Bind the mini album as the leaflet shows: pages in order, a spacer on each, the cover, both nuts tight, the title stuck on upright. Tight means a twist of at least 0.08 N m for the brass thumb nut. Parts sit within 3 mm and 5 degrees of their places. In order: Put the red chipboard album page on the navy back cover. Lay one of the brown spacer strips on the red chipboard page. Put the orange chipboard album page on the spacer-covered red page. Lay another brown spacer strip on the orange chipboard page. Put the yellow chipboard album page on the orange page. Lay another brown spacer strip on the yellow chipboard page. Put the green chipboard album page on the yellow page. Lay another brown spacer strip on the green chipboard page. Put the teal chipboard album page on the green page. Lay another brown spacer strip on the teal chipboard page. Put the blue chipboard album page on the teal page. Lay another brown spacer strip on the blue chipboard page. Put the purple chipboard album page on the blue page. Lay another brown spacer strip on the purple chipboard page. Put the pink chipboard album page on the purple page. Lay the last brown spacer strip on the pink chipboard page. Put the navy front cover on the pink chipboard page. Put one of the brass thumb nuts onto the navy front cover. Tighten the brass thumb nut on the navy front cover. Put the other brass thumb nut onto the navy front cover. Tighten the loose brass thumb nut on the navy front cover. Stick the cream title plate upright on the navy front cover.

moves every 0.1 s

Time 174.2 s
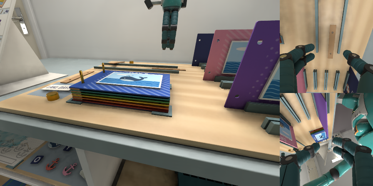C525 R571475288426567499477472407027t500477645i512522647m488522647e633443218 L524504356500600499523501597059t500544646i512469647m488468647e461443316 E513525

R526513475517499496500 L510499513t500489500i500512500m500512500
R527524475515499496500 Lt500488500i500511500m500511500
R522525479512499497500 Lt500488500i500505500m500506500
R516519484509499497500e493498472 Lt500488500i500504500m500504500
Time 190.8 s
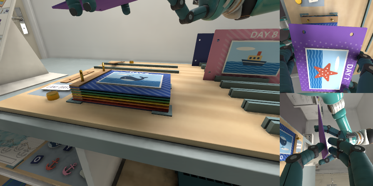C525 R513479313411500455500400500011t500485645i512513646m488513646e605468278 L485487308520598509529485594123t500572646i512432646m488431647e398426297 E513525

hold
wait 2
Rt500500501
hold
hold
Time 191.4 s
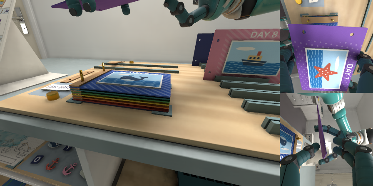C525 R513479313411500455500400500028t500477646i512522646m488522646e605468278 L485487308519598509529485594123t500572646i512432646m488431647e398426297 E513525

hold
R504499502
R510498505
R519495510
R527493514502500499500 L500501500
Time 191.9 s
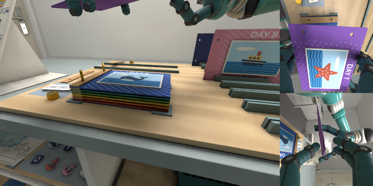C525 R517478315411500455500400500028t500477646i512522646m488522646e605467277 L485487308519598509529485594123t500572646i512432646m488431647e398426297 E513525

R530492513506500498500 L502509499499499502500
R528493509511499497500 L504523499497497505500
R525494506514499496500 L507535499496496508500
R523494505516499495500 L509544499495496510500e534507523
